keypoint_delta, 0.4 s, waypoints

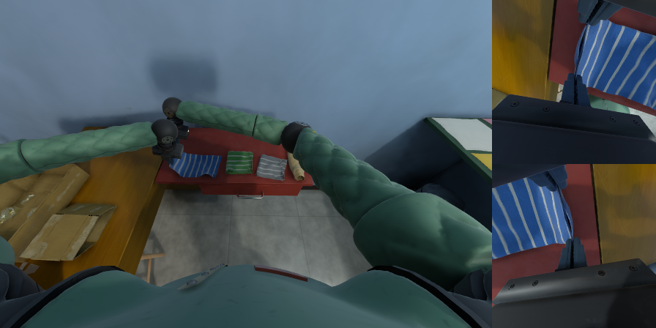R -345 591 571, -26 96 -8, -96 -26 1, 3. L -345 595 474, -26 96 9, 96 27 -1, 3. Base. Head 0 52. Camera 1434, 0 79 61, 100 -1 0

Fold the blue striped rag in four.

R543478499475494501484494502 L541480498474494501484493502 B500500500 E501500
